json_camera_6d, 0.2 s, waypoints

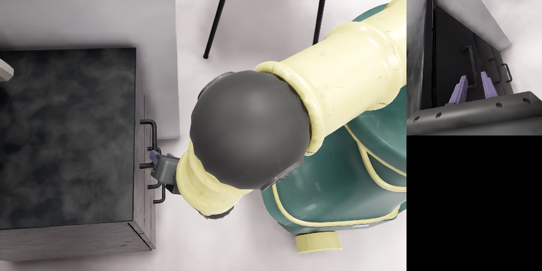R -96 51 745, -52 -26 82, 80 20 57, 32. Camera 803, 5 -43 -90
{"arm": {"position": [-0.096, 0.051, 0.745], "rotation": [0.311, -0.945, -0.100, 0.796, 0.201, 0.570], "gripper": 0.032}}

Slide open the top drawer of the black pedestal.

{"arm": {"position": [-0.101, 0.048, 0.753], "rotation": [0.310, -0.946, -0.100, 0.797, 0.201, 0.570], "gripper": 0.032}}
